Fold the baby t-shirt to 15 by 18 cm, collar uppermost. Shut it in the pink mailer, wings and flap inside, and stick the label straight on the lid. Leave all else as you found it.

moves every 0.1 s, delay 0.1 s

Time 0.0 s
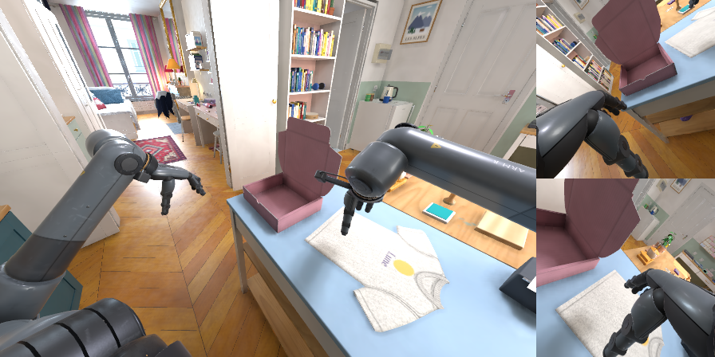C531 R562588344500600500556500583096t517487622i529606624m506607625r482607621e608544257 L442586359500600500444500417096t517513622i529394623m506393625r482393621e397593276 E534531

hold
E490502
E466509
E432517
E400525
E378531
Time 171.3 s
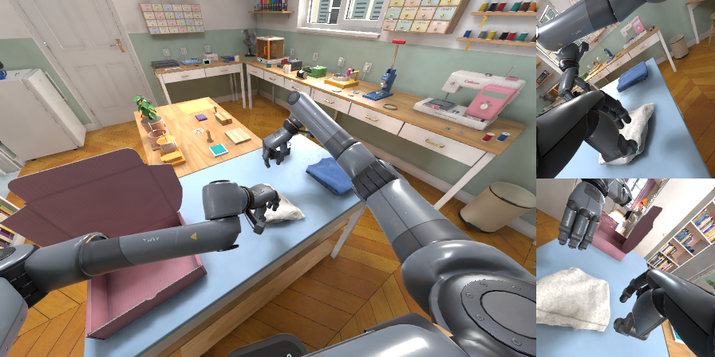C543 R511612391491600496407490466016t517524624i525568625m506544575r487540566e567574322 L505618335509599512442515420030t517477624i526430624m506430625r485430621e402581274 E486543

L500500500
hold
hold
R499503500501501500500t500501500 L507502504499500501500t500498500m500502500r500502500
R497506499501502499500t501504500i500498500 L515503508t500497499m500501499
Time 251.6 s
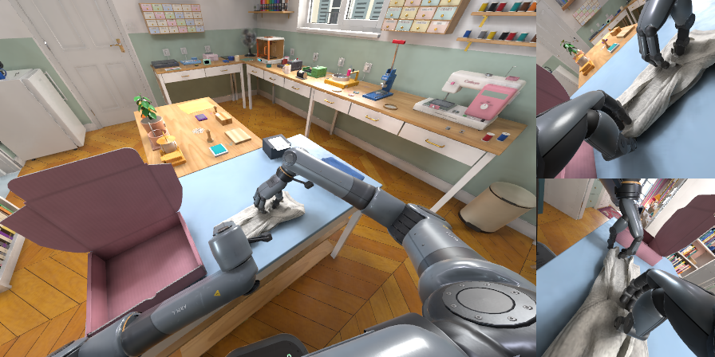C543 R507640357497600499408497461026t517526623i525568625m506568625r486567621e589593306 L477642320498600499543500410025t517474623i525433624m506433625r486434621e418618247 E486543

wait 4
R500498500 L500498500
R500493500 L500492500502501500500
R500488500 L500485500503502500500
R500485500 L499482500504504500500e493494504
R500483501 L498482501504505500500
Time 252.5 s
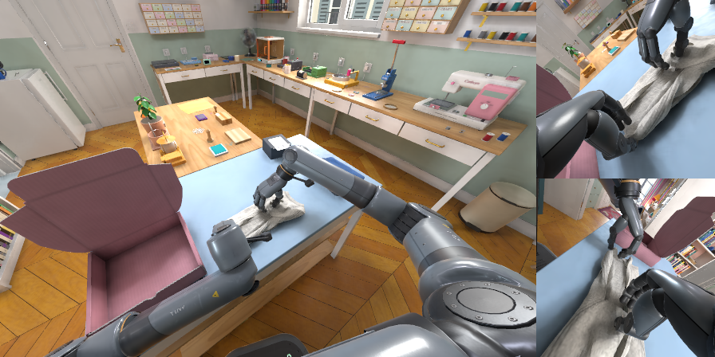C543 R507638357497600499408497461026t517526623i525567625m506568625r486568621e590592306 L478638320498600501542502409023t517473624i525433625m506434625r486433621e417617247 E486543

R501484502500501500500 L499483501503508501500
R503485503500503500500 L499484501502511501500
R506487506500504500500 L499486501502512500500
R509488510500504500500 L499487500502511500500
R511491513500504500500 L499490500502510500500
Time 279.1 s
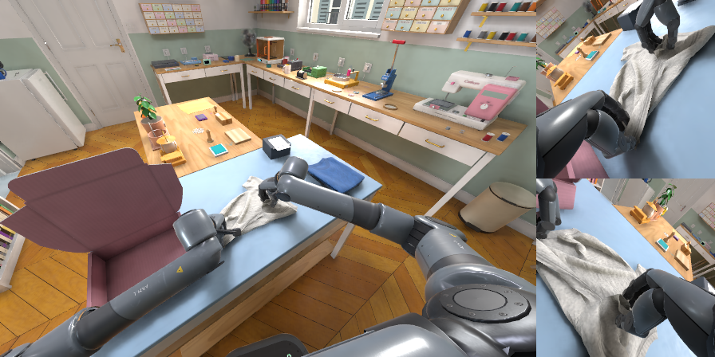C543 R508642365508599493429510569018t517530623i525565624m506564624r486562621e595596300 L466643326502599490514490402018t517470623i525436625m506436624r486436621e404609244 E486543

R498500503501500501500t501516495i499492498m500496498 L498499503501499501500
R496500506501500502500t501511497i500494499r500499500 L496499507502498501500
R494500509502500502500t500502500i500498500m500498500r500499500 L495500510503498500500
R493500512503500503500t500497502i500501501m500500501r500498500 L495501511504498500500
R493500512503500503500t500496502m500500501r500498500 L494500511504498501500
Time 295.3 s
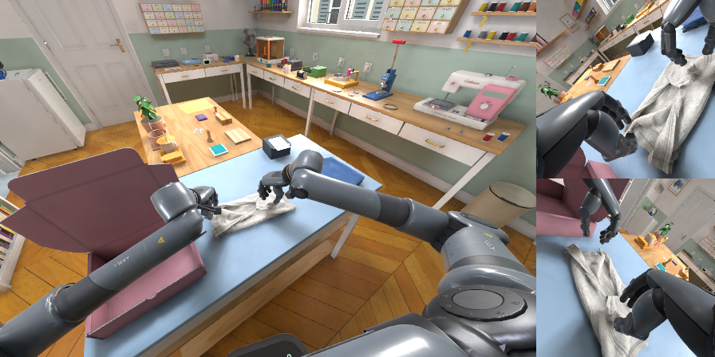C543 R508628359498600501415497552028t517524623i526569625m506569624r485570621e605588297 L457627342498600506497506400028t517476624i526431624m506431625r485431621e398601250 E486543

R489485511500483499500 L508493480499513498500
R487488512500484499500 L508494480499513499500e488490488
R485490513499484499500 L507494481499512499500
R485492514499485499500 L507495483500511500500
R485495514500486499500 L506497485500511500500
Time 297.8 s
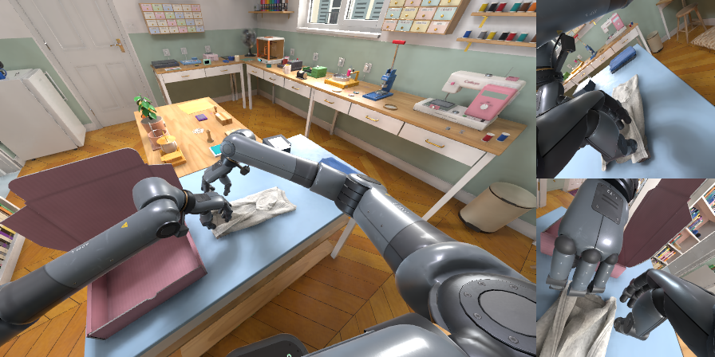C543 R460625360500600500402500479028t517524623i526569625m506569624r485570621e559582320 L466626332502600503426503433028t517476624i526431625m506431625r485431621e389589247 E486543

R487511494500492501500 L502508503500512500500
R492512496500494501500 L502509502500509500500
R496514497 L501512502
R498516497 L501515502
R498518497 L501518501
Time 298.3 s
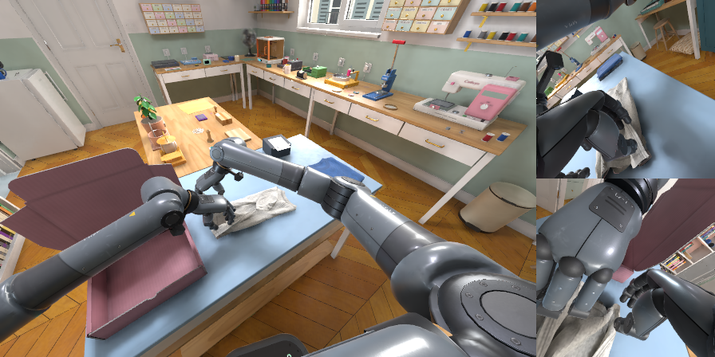C543 R455632358500600500405500468028t517524623i526569625m506569624r485570621e550584320 L467632333503600502416503446028t517476624i526431625m506431625r485431621e390589250 E486543

R498518498 L501518501500500500500
R499518499 L500518501
R499517499 L500517501
R500515499 L500515500
R500512500 L501513499
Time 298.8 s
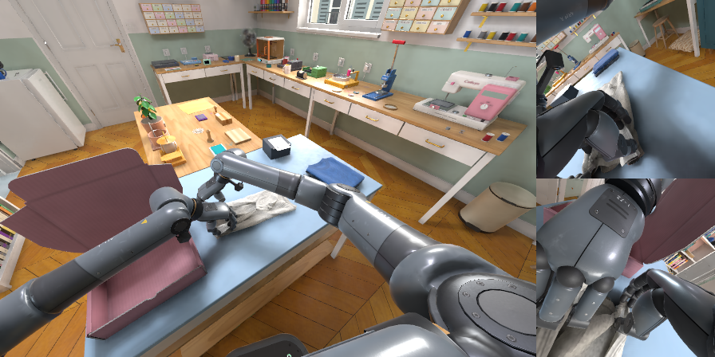C543 R454642357500600500405500469028t517524623i526569625m506569624r485570621e549587318 L467641334503600502416503446028t517476624i526431625m506431625r485431621e392593249 E486543

R500507500 L500508500
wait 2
Lm500499500
hold
R500502500 L500502500m500498501
R500503500 L500504500
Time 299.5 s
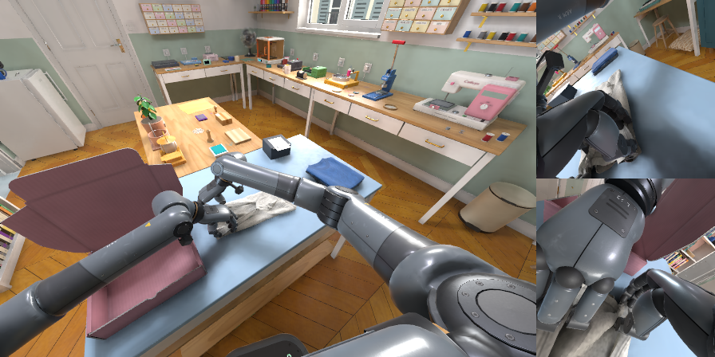C543 R454644357500600500405500469028t517524623i526569625m506569624r485570621e548589317 L467644334503600502416503446028t517476623i526431624m506432624r485431621e393594249 E486543

hold
hold
R500502501t500503500i500498500m500498500r500497500 Lt500497500i500502500m500501501r500503500
Rt500505500i500495500m500496500r500495500 Lt500495500i500504500m500503501r500505500
Rr500495500 Lm500504501
Rt500504500i500495500m500496500r500495500 Lt500495500i500504500m500504500r500505500
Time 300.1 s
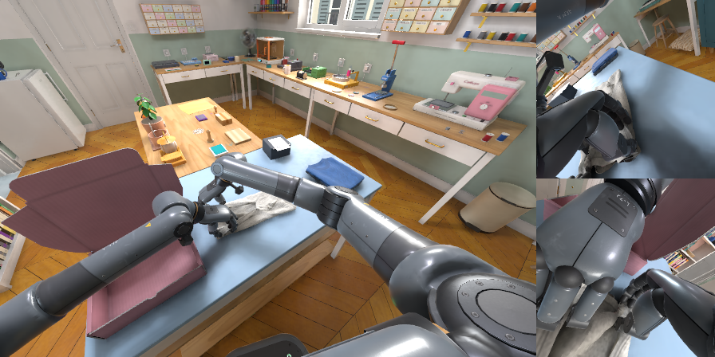C543 R454645357500600500405500469025t517526623i525567625m506567624r486567621e548589317 L467644334503600502416503446025t517474624i525433624m506433624r486433621e393594249 E486543

Rt500504500i500495500m500496500r500495500 Lt500496500i500504500m500505500r500505500
Rt500504500i500495500m500496500r500495500 Lt500495500i500504500r500505500
Rt500504500i500495500m500496500r500494500 Lt500495500i500504500m500504500r500505500
Rt500505500i500495500m500496500r500494500 Lt500495500i500505500m500504500r500505500
Rt500505500i499495500m500496501r501494500 Lt501494500i500505500m500504501r500505500
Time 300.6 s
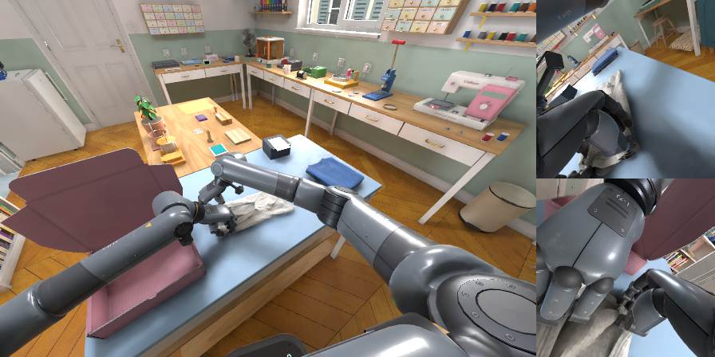C543 R454645357500600500405500469014t517530624i525560625m506561624r486559621e548589317 L467644334503600503416504446014t516469624i525438625m506438624r486440621e393594249 E486543

Rt500506500i499494500m500496501r501494500 Lt501494500i500505500m500504501r500505500
Rt500506500i499494500m500495500r501494500 Lt501493500i499506500m500504501r500505500
Rt500507499i499493499m500494499r501494500 Lt500493499i499506500m500499500r500506500
Rt501508499i499493498m500494499 Lt500492499i499507499r501506500
Rt501503499m500495500 Lt500492499i499508498
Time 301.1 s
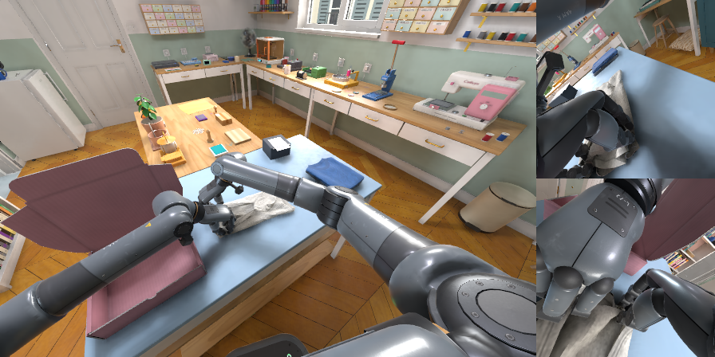C543 R454644357500600500405500469003t516535624i524554626m506555625r487550622e548589317 L467644334503600503416504446004t517463625i524444626m506442625r487448621e393594250 E486543

Ri500497499m500495500
Rt501505499m500497500 Lt501488496i499509497m500503500r500500499
Rt502512497i500494498m500499499 Lt503478491i499515495m500507498
Rt502520494i499490496m500498498 Lt504471486i498519492m500509497
Rt503525491i499486494m500496497
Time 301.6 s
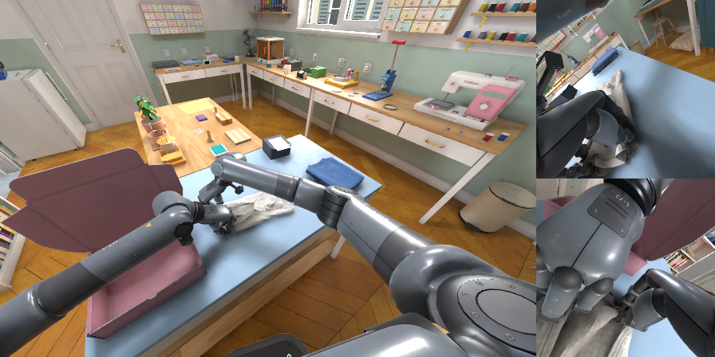C543 R454644357500600500405500469000t516536624i524553625m506549625r487548621e548589317 L467644334503600503416504446000t516460624i524447626m506441624r487452621e393594249 E486543

Lt504475488
hold
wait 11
R500499500 L500500500
R501496501500500499500 L500496500
R502492502 L501492500
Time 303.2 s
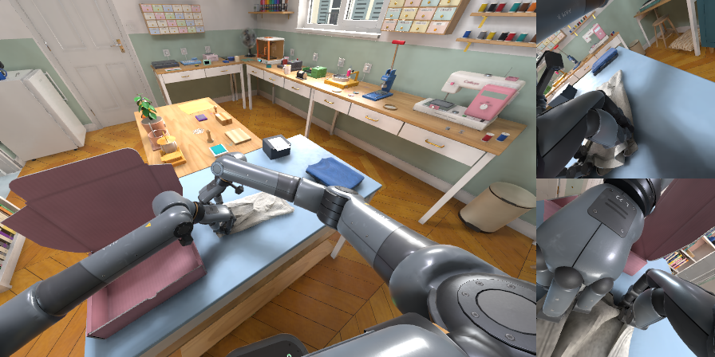C543 R454644357500600500405500469000t515539624i524553625m506549624r487548621e548589317 L467644334503600502416503446000t515456623i524450625m506441624r487451620e393594249 E486543

R502489502501500499500 L502489500500500499500
R503487501 L503487500
R502486501500500499500 L503486500
R502487501e502491505 L503487501
R502488501500500499500 L502488501
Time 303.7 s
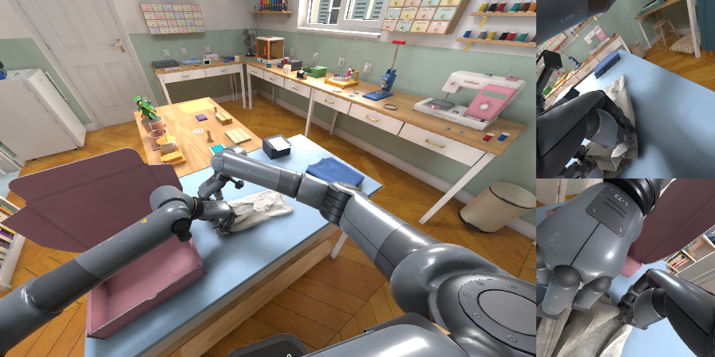C543 R455638358502600501405502469000t515539624i524553626m506549624r487548621e549586318 L469638334503600502416504446000t515456623i524450625m506441624r487451620e392593250 E486543

R502490502 L502489500501500499500
R501492501 L502492500
R501496500 L501496500
hold
hold
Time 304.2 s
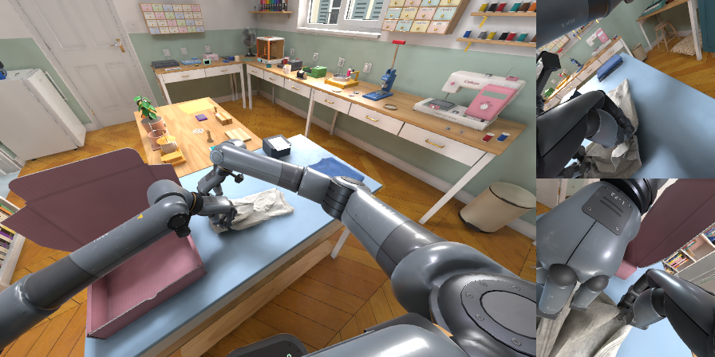C543 R456633358502600501405503469000t515539624i524553626m506549624r487548621e550583320 L470633334504600503416505446000t515456623i524450625m506441624r487451620e392591251 E486543

R500500500
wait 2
R502496501 L502496500
R506491502500500499500 L506491502
R509487504 L509486504
R511485505 L511485505500500499500
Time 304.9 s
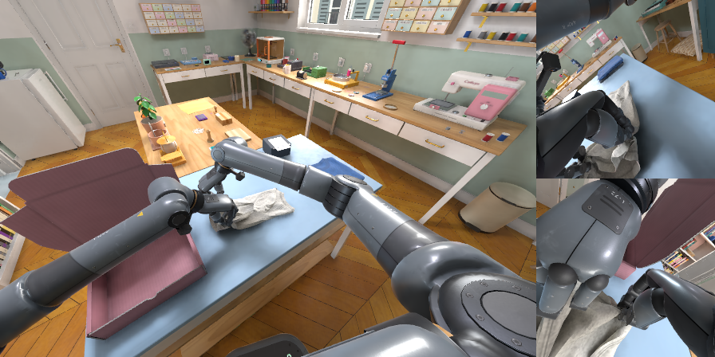C543 R458631359503600501405503469000t515539624i524553626m506549624r487548621e551583320 L471631335504600503416505446000t515456623i524450625m506441624r487451620e392591252 E486543

R513484506 L513484505
R516484507501500499500 L514484506501500499500
R517484507 L516484507
R519486508500500499500 L519486508501500499500
R522488510 L522488509
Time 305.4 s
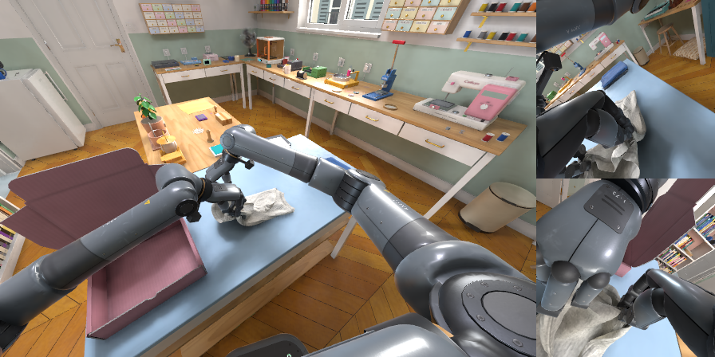C543 R466623362504600502405504469000t515539624i524553626m506549624r487548621e557580322 L479622338506600504416507446000t515456623i524450625m506441624r487451620e395590259 E486543

R524489512 L524489511
R527491512 L526491512
R528493512 L527493512
R528497513 L528497512500500499500
R527501513 L528501512
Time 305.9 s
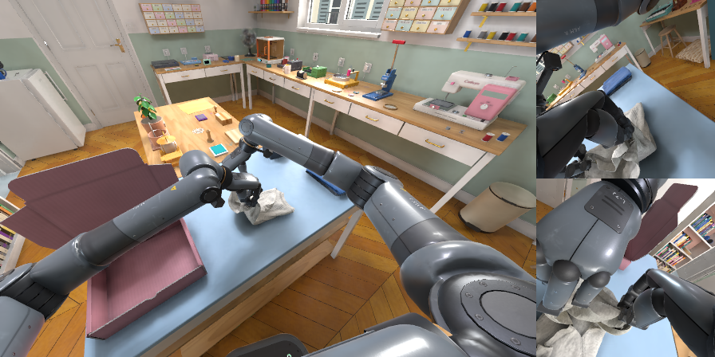C543 R480618369504600502405505469000t515539624i524553626m506549624r487548621e565578322 L493617345506600504416508446000t515456623i524450625m506441624r487451620e404590270 E486543

R527507513 L527506513
R526511512e512499498 L526511512
R524513511 L524513511
R522514510 L522514509
R519515509 L519514508
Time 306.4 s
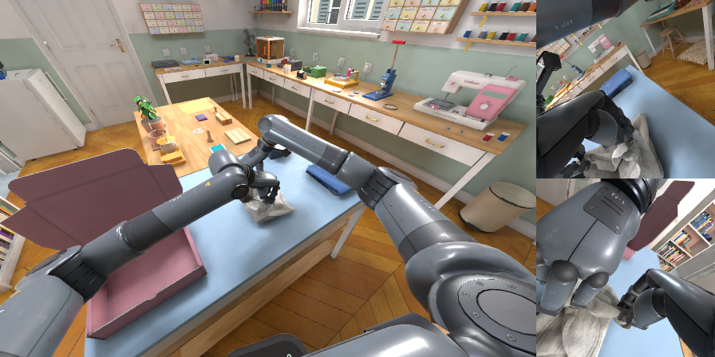C543 R494623375504600501405505469000t515539624i524553626m506549624r487548621e572578320 L507622351507600504416508446000t515456623i524450625m506441624r487451620e415591278 E486543

R517515508 L517515507
R514516507 L514516507
R512516506 L512516506
R510514505 L510515504
R509513504 L509514503
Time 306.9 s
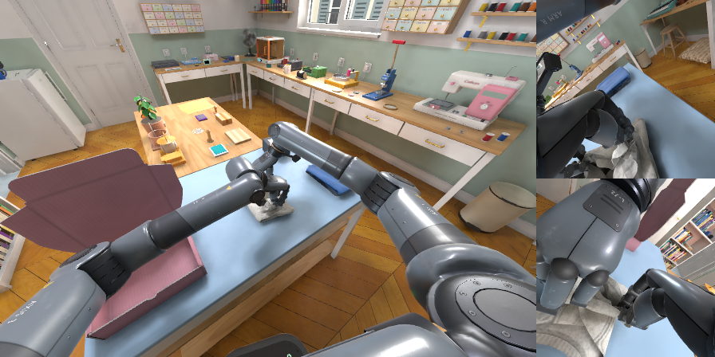C543 R502631379504600501405505469000t515539624i524553626m506549624r487548621e574580319 L515631355507600504416508446000t515456623i524450625m506441624r487451620e424593281 E486543

R506510502 L506509502
L503503501
hold
hold
hold
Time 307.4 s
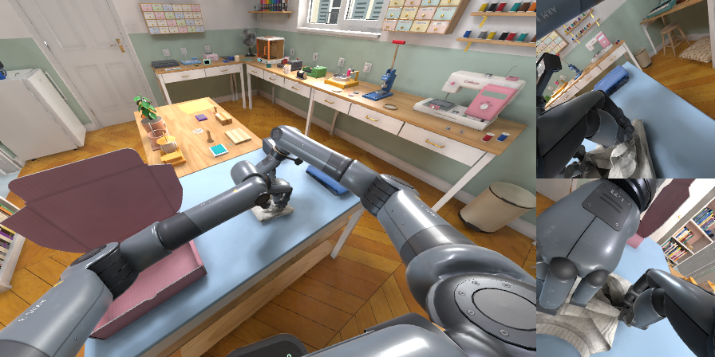C543 R504635380505600501405505469000t515539624i524553626m506549624r487548621e574581318 L517634356507600505416508446000t515456623i524450625m506441624r487451620e427595282 E486543

hold
hold
R496494498 L496494498499500501500
R491488496500500501500 L492488496498500502500
R488484494500500502500 L489484495499500502500
R486484493499500502500 L487483493499500502500
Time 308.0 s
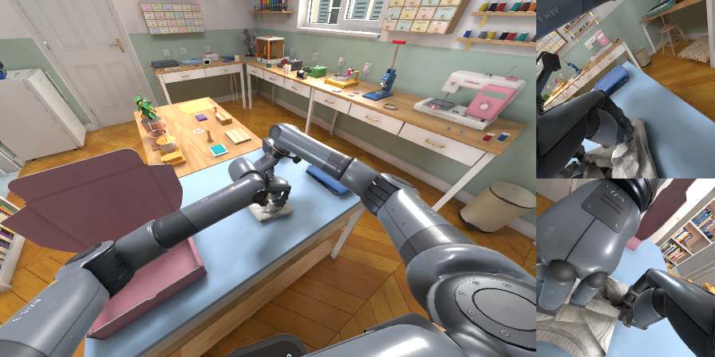C543 R502632379504600501405504469000t515539624i524553626m506549624r487548621e574581319 L515632355505600503416506446000t515456623i524450625m506441624r487451620e425594282 E486543

R484483492499500502500 L484483493498500503500
R482484491499500502500 L482483492498500503500
R479485490499500503500 L480484491497500504500
R477487489499500504500 L477487489497500504500
R474488488498500505500e494498502 L474488489497501505500
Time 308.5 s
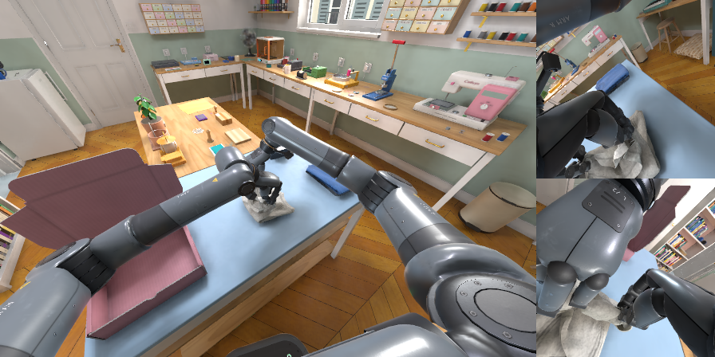C543 R492623374499600500405499469000t515539624i524553626m506549624r487548621e572580319 L505622350499600500416499446000t515456623i524450625m506441624r487451620e418590281 E486543

R472489486498500505500 L472490487496501505500e480488494
R470491486498500506500 L471492486496500505500
R469494485498500506500 L470495486497500506500
R468499485498500507500 L468500486496500506500
R467505484498500507500 L467505485495500506500
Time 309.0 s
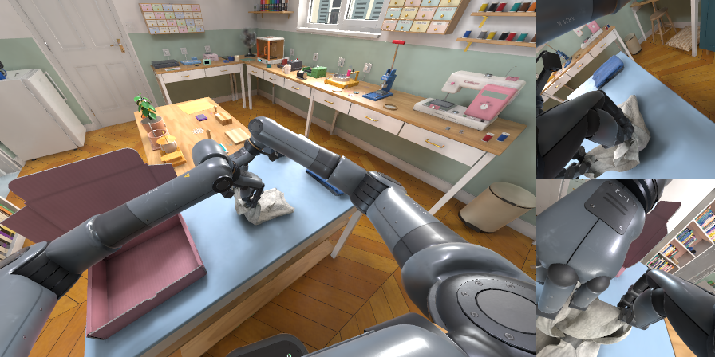C543 R475618367489599496406488469000t515539624i524553626m506549624r487548621e568581320 L489618343490599494416488446000t515456623i524450625m506441624r487451620e408585277 E486543

R467510484498500507500 L467510485496500507500
R469514485498500508500 L469514486496500507500
R477516489498500507500 L477517490496500506500
R485518493498500506500 L486518493496500505500
R492520497499500504500 L492520497
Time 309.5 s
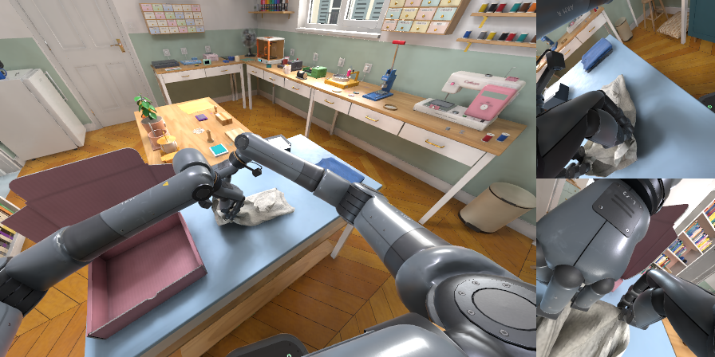C543 R460624360477597492408476470000t515539624i524553626m506549624r487548621e561588318 L474623336480597487418476447000t515456623i524450625m506441624r487451620e400583270 E486543

R496521498 L496521499
R498522499 L498522499500500501500
R498523499 L499523499
R500523500 L500522500
R500520500 L501519500
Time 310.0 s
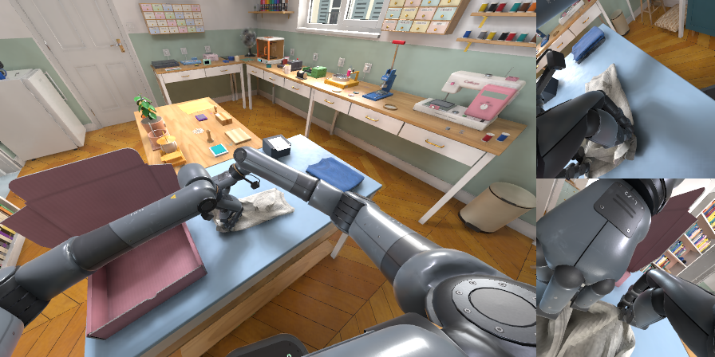C543 R457637358474596491409472470000t515539624i524553626m506549624r487548621e557593315 L471636335476596485419472448000t515456623i524450625m506441624r487451620e400587267 E486543

R500511500 L500512499
hold
hold
hold
hold
hold
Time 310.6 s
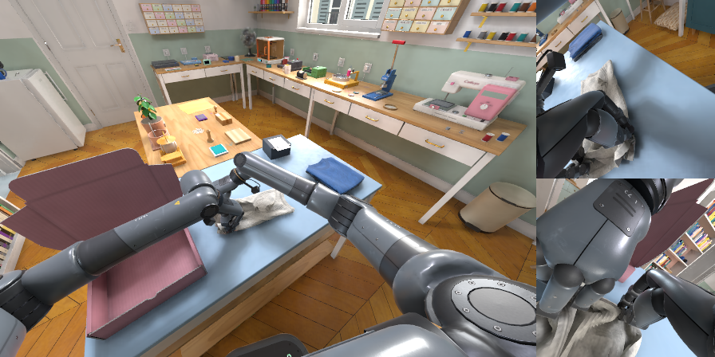C543 R457641358474596491409472470000t515539624i524553626m506549624r487548621e556594314 L471641335476596485419472448000t515456623i524450625m506441624r487451620e400589266 E486543

Rt504518493i499487495m500498498r500502500 Lt505480491i499512495m500506498r500498501
Rt503505497i500498498m500507500r499508500 Lt503495497i500497500m500500499r499491501
Rt502490500i501512500m500514501r498518500 Lt502513500i501486500m500492500r499486501
Rt502485500i501514499m500514500r499515500 Lt502520501i502483500m500490500r499484501
Rt501483501i502516499m500514501r499509499 Lt502522502i501485501m500490501r499490499
Rt500491500i501508499m500508500r499507500 Lt501512501i501491500m500495501r499492499
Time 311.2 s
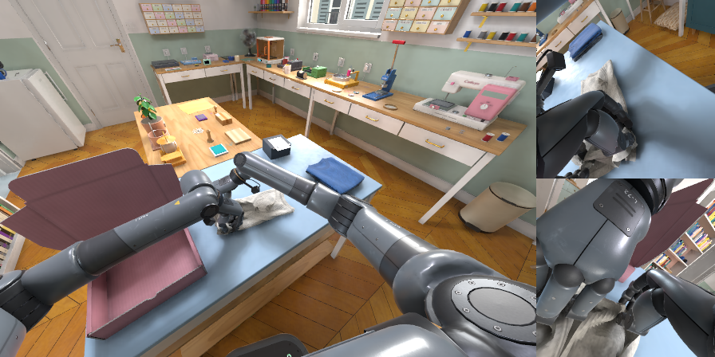C543 R457641358474596491409473470018t517530624i525564625m506563624r486564621e556594314 L471640335476596485419472448017t517469623i525437625m506434624r486436622e400589266 E486543

Rt500497500i500503500 Lt500504500
Rm500501500
Lt500499500
Rt500501500i500499500
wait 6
R500495500500500499500e503495503 L500495500501500499500
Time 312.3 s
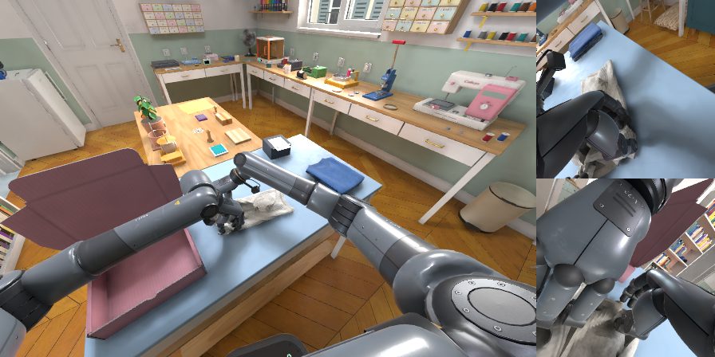C543 R457641358474596491409473470028t517525624i526569625m506569624r485569621e556594314 L471640335476596485419472448028t517475624i526431625m506430625r485431621e400589266 E486543

R500485500501500497500 L499487499502500497500
R501478501502500495500 L499480498503499495500
R502476501502501493500 L499478497504498494500m500501500
R506475504502503493500 L500478497505495494500
R511476508502504493500 L501479498505491494500
